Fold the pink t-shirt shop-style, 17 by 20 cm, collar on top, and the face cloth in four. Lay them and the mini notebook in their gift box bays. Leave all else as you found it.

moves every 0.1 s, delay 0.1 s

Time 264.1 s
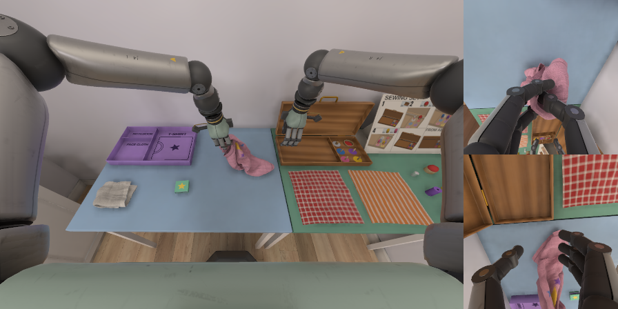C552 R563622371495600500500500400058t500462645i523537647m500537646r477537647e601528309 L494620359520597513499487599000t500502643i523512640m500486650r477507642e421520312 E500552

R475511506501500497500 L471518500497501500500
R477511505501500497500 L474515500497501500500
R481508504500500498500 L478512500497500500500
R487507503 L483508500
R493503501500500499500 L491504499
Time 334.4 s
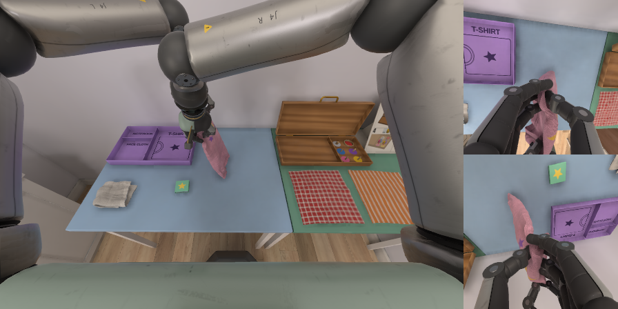C552 R475590347488592537401487500005t500482643i523488640m500504647r477496645e553502306 L475590377511598515599489500003t500513643i523509641m500492648r477501645e421510308 E500552

R491472501e493489492 L491472502503499499500
R491472501502501500500 L490472502503500499500
R490472501503501500500 L490472502503500499500
R490474500 L491474502502499499500e498487491
R491477500503500501500 L491477501502499499500e500485490
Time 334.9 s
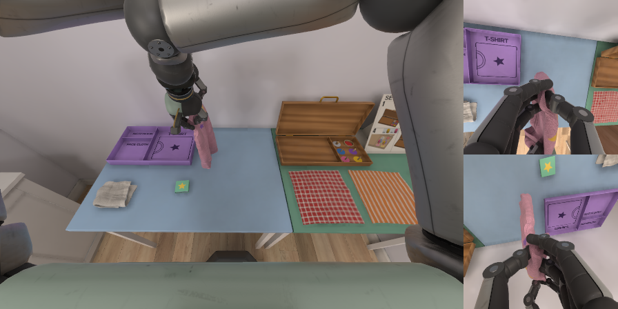C552 R469576348488590541401487500005t500482643i523488640m500504647r477496645e549496302 L469576378513597520599487500003t500513643i523509641m500492648r477501645e417503303 E500552

R493482500 L493481501502500499500e500489492
R496486499 L495486501
R498491499501501500500 L497492501
hold
L501499500
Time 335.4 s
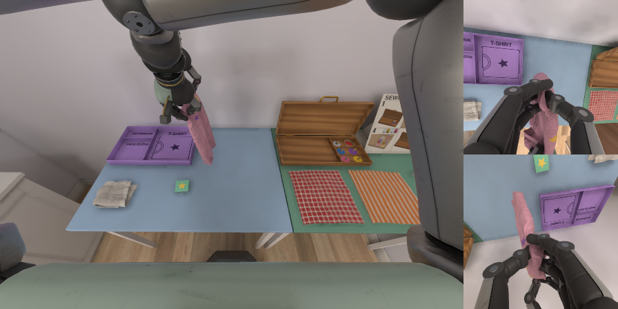C552 R467570349487589543401486500005t500482643i523488640m500504647r477496645e547493299 L466570379514597521599486499003t500513643i523509641m500492648r477501645e417499300 E500552

hold
hold
hold
hold
hold
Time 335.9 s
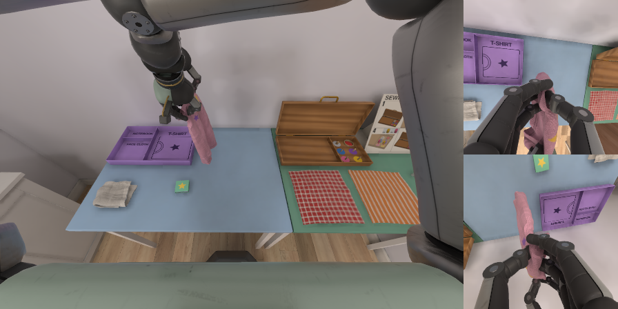C552 R467570349487589543401486500005t500482643i523488640m500504647r477496645e547493299 L467570379514597521599486499003t500513643i523509641m500492648r477501645e417499300 E500552

hold
hold
hold
hold
hold
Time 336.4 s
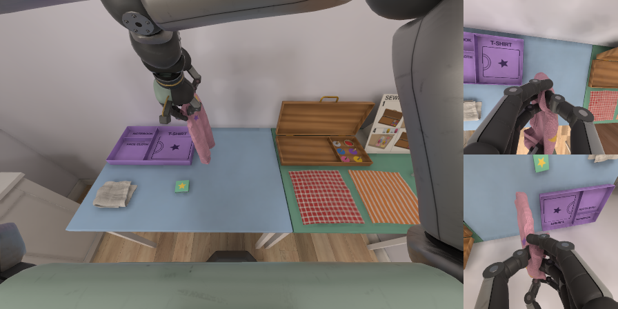C552 R467570349487589543401486500005t500482643i523488640m500504647r477496645e547493299 L467570379514597521599486499003t500513643i523509641m500492648r477501645e417499300 E500552

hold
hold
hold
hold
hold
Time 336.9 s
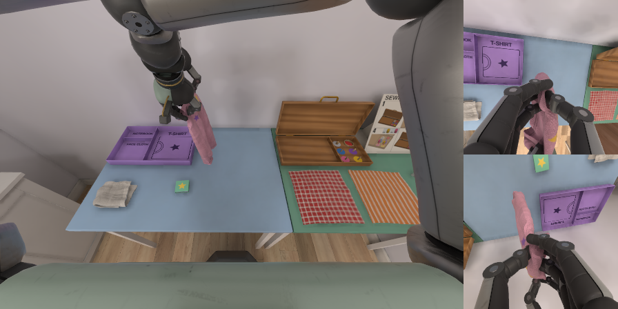C552 R467570349487589543401486500005t500482643i523488640m500504647r477496645e547493299 L467570379514597521599486499003t500513643i523509641m500492648r477501645e417499300 E500552

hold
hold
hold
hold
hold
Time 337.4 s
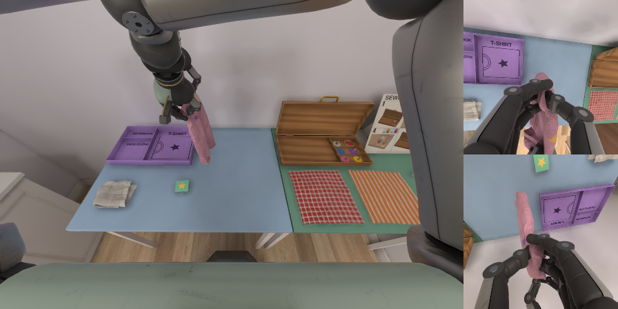C552 R467570349487589543401486500005t500482643i523488640m500504647r477496645e547493299 L467570379514597521599486499003t500513643i523509641m500492648r477501645e417499300 E500552

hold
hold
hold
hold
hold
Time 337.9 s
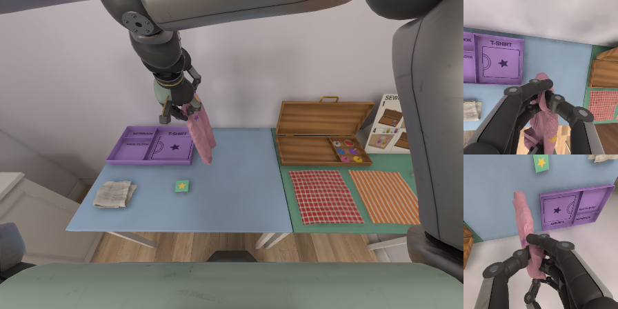C552 R467570349487589543401486500005t500482643i523488640m500504647r477496645e547493299 L467570379514597521599486499003t500513643i523509641m500492648r477501645e417499300 E500552

B502506500
B506517500
B511529500
B515540501
B518548501
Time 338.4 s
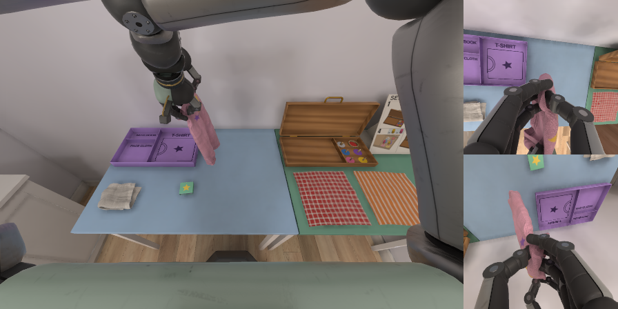C552 R466570349487589543401486500005t500482643i523488640m500504647r477496645e545493300 L466569379513597521599487499003t500513643i523509641m500492648r477501645e415499301 E500552

B520555501
B521559501
B522560501
B521558501
B520554501
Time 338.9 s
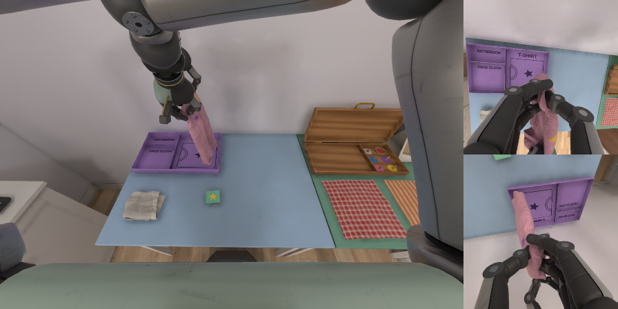C552 R467570349487589543401486500005t500482643i523488640m500504647r477496645e550493298 L467570379514597521599486499003t500513643i523509641m500492648r477501645e420499299 E500552

B517547501
B514539501
B510529500
B506517500
hold
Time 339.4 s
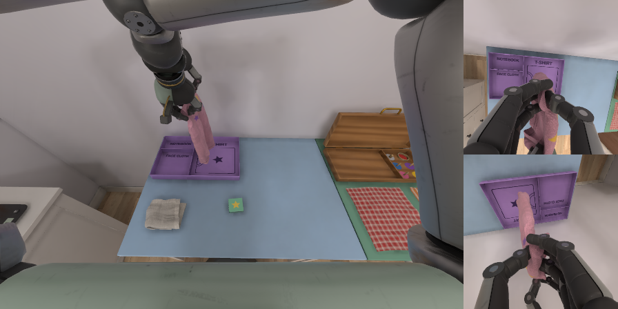C552 R468570348488589543401486500005t500482643i523488640m500504647r477496645e549493299 L467570379514597521599486499003t500513643i523509641m500492648r477501645e419499299 E500552

hold
hold
hold
hold
hold
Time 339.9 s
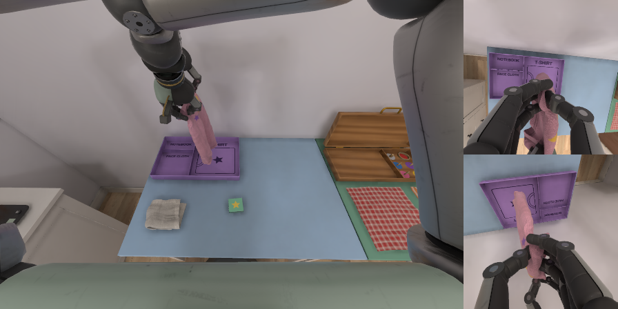C552 R467570349487589543401486500005t500482643i523488640m500504647r477496645e546493299 L466570379513597521599486499003t500513643i523509641m500492648r477501645e416499300 E500552

hold
hold
hold
L502499498
R501499499
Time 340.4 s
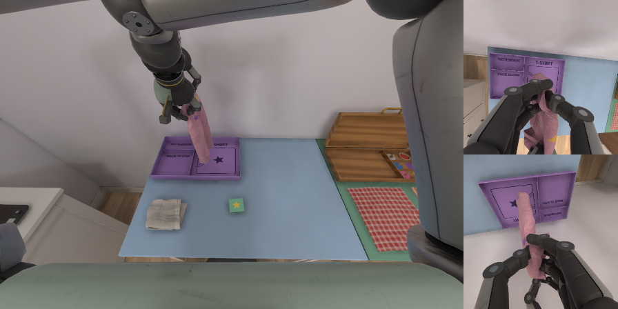C552 R467570349487589543401486500005t500482643i523488640m500504647r477496645e547493299 L467570379514597521599486499003t500513643i523509641m500492648r477501645e417499300 E500552

hold
hold
hold
hold
hold
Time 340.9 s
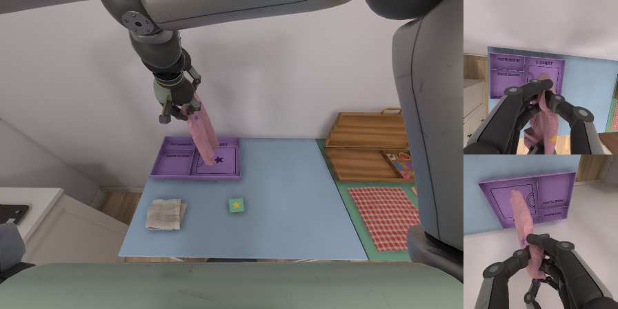C552 R467570349487589543401486500005t500482643i523488640m500504647r477496645e547493299 L467570379514597521599486499003t500513643i523509641m500492648r477501645e417499300 E500552

hold
hold
hold
hold
hold
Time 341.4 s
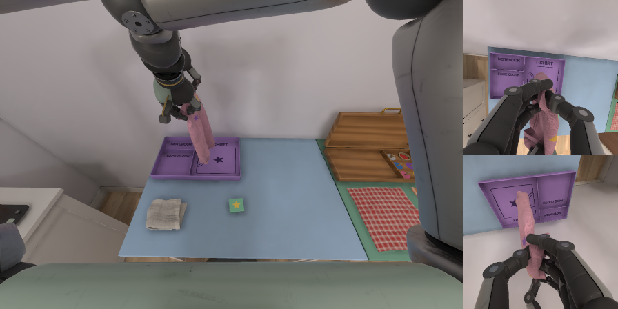C552 R467570349487589543401486500005t500482643i523488640m500504647r477496645e547493299 L467570379514597521599486499003t500513643i523509641m500492648r477501645e417499300 E500552

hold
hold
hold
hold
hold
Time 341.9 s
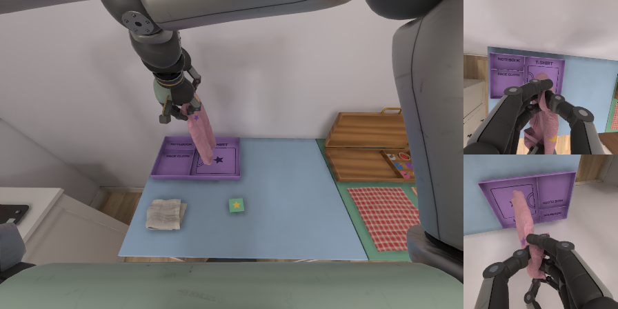C552 R467570349487589543401486500005t500482643i523488640m500504647r477496645e547493299 L467570379514597521599486499003t500513643i523509641m500492648r477501645e417499300 E500552

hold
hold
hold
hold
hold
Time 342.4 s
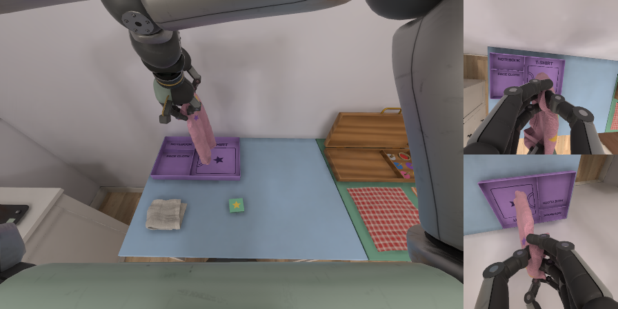C552 R467570349487589543401486500005t500482643i523488640m500504647r477496645e547493299 L467570379514597521599486499003t500513643i523509641m500492648r477501645e417499300 E500552

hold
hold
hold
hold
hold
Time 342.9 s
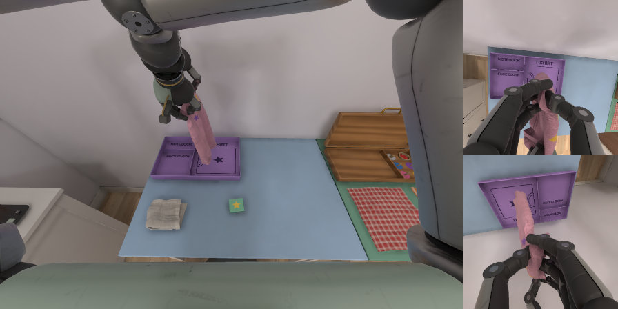C552 R467570349487589543401486500005t500482643i523488640m500504647r477496645e547493299 L467570379514597521599486499003t500513643i523509641m500492648r477501645e417499300 E500552

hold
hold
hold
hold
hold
